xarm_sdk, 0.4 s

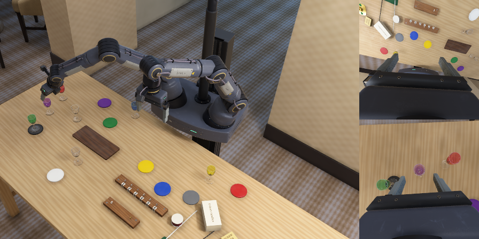R 395 -702 952, -4 -49 -87, -100 9 0, 75. L 513 29 1277, 0 0 -100, 0 -100 0, 110. Base. Camera 1465 656 2346, -64 -34 -69, -50 86 4
right.set_servo_cartesian([394.8, -701.8, 952.5, 180.0, -29.8, -95.2])
right.set_gripper_position(581)
left.set_servo_cartesian([513.3, 28.7, 1276.8, -179.9, 0.1, 0.0])
left.set_gripper_position(850)
base.move(0.0, 0.0, 0.0)

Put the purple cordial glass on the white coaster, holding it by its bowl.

right.set_servo_cartesian([393.0, -716.2, 914.2, 179.8, -30.2, -95.1])
right.set_gripper_position(504)
left.set_servo_cartesian([513.4, 28.2, 1276.7, -180.0, 0.1, 0.0])
base.move(0.2, -0.3, 0.0)
